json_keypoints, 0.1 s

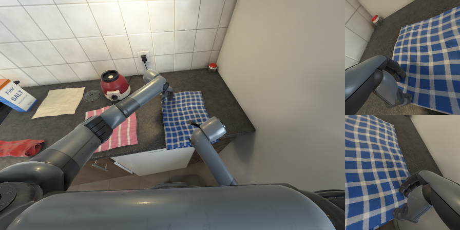R 384 -189 922, -13 12 -98, 75 -63 -18, 40, tips 17 19 124, 26 75 125, 6 75 125, -15 75 121. L 657 20 922, -11 12 -99, -67 72 16, 41, tips 17 -18 123, 26 -75 125, 6 -75 124, -15 -75 121. Base. Head -2 55. Camera 121 -2 1511, 57 -2 -82, -3 -100 0
{"right": {"points": [399.9, -202.7, 1040.4, 361.1, -169.7, 927.7, 406.3, -207.7, 917.0], "thumb": [17.0, 18.6, 123.6], "index": [26.1, 75.0, 125.0], "middle": [5.6, 75.2, 124.7], "ring": [-15.1, 75.4, 121.1]}, "left": {"points": [669.9, 5.8, 1040.5, 636.8, 42.2, 926.9, 677.5, -1.6, 917.2], "thumb": [16.7, -18.1, 123.4], "index": [26.1, -75.4, 124.9], "middle": [5.6, -75.0, 124.0], "ring": [-15.1, -75.4, 121.2]}, "base": [0.0, 0.0, 0.000], "head": [-0.033, 0.961]}

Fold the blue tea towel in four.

{"right": {"points": [400.5, -203.4, 1038.1, 361.0, -170.2, 925.7, 406.0, -208.2, 914.7], "thumb": [17.0, 17.9, 123.6], "index": [26.0, 75.3, 125.2], "middle": [5.6, 74.9, 124.3], "ring": [-15.2, 75.3, 121.1]}, "left": {"points": [669.9, 5.6, 1037.5, 636.0, 42.7, 924.4, 677.0, -1.2, 914.1], "thumb": [16.8, -18.0, 123.5], "index": [26.2, -74.9, 124.2], "middle": [5.6, -75.0, 124.4], "ring": [-15.2, -75.3, 121.2]}, "base": [0.1, 0.0, 0.000]}
